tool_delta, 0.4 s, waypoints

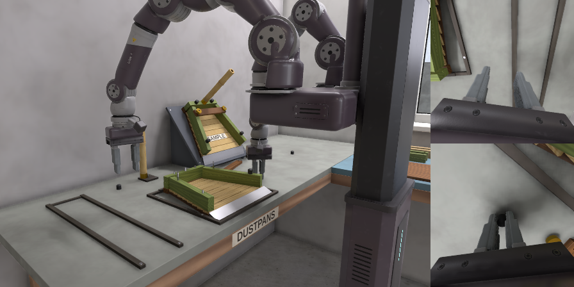R 171 373 1161, 0 100 0, -100 0 -8, 16. L -262 248 857, 0 100 1, -82 0 -58, 44. Base. Camera 388, 0 20 98, 100 0 0

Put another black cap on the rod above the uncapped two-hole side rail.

R502504467500500500484 L500500500 B500500500
